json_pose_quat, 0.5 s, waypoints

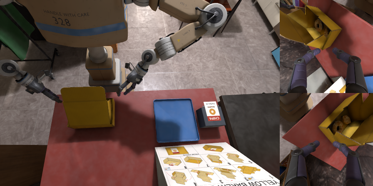R 353 -167 131, 27 44 -86, 58 64 51, 36, tips 0 -27 146, 0 26 147. L 348 174 165, 43 -57 -70, -38 58 -72, 33, tips 0 25 146, 0 -24 146. Base. Camera 603 218 800, -37 7 -93, 6 100 5
{"right": {"position": [0.353, -0.167, 0.131], "rotation": [0.052, 0.338, 0.903, 0.261], "gripper": 0.036, "thumb": [0.000, -0.027, 0.146], "index": [0.000, 0.026, 0.147]}, "left": {"position": [0.348, 0.174, 0.165], "rotation": [0.131, -0.271, 0.880, -0.367], "gripper": 0.033, "thumb": [0.000, 0.025, 0.146], "index": [0.000, -0.024, 0.146]}, "base": [0.000, 0.000, 0.000]}

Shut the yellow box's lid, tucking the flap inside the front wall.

{"right": {"position": [0.390, -0.144, 0.121], "rotation": [-0.229, 0.581, 0.716, 0.311], "gripper": 0.047, "thumb": [0.000, -0.033, 0.146], "index": [0.000, 0.031, 0.147]}, "left": {"position": [0.352, 0.145, 0.227], "rotation": [-0.031, -0.441, 0.749, -0.493], "gripper": 0.040, "thumb": [0.000, 0.028, 0.146], "index": [0.000, -0.027, 0.147]}, "base": [0.000, 0.000, 0.001]}
